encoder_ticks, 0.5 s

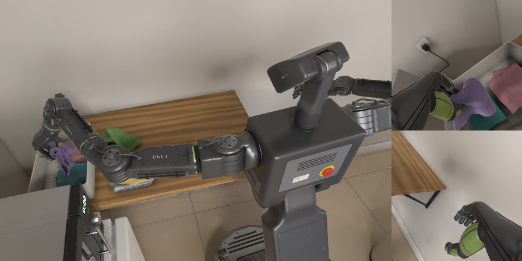R joints 56 93 -73 129 54 -27 33, 418 -313 1000, 24 9 -97, 90 36 26, 53, tips 15 13 125, 21 80 125, 4 80 125, -12 81 121, -27 83 110. L joints 83 80 -69 55 53 -84 59, 381 766 1080, -1 -8 -100, -6 -100 8, 8, tips 16 -30 125, 20 -54 126, 4 -52 128, -13 -49 122, -28 -49 109. Torso joints 477. Base. Camera -444 442 1863, 68 -19 -71, -29 -95 -3
2680,3111,1220,3512,2659,1742,2427,53,15,13,125,21,80,125,4,80,125,-12,81,121,-27,83,110,2989,2964,1264,2672,2649,1095,2717,8,16,-30,125,20,-54,126,4,-52,128,-13,-49,122,-28,-49,109,477,0,0,2048

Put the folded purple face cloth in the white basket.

2680,3111,1220,3512,2659,1742,2427,52,15,13,125,21,81,125,4,80,126,-12,81,121,-28,83,109,2983,2959,1280,2673,2713,1041,2717,0,18,-56,116,20,-39,120,5,-42,122,-13,-47,121,-28,-50,109,477,0,0,2048
